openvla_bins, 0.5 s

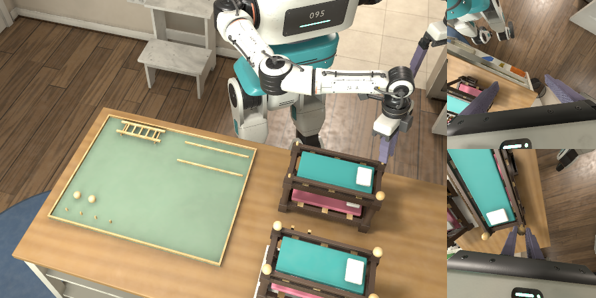R 460 17 1252, 14 68 72, 66 -60 45, 22. L 614 -234 1308, 0 60 80, 95 -25 19, 128. Base. Camera 1235, 0 -60 -80

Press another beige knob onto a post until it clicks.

127 134 135 128 128 128 20 128 128 128 128 128 128 255 128 128 128
